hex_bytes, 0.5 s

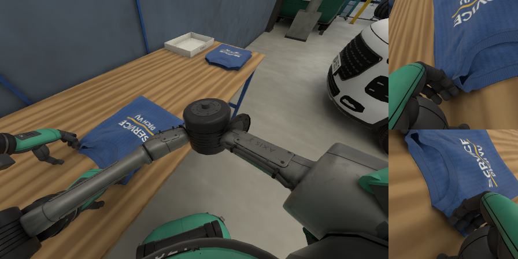R -241 419 93, 0 100 0, 5 0 100, 44, tips 15 17 125, 21 76 126, 4 76 126, -12 77 122, -28 79 109. L -415 418 212, 0 100 0, -32 0 -95, 44, tips 15 -17 124, 21 -76 126, 4 -76 125, -12 -77 121, -28 -79 109. Base. Head -15 42. Camera 447, 3 78 62, 100 -4 0

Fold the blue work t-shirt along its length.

7ED8026B57FF80182C8AE8008008008008008008008008008008008008008008007D975E76F7768058018CB800800800800800800800800800800800800800800800800800800800800
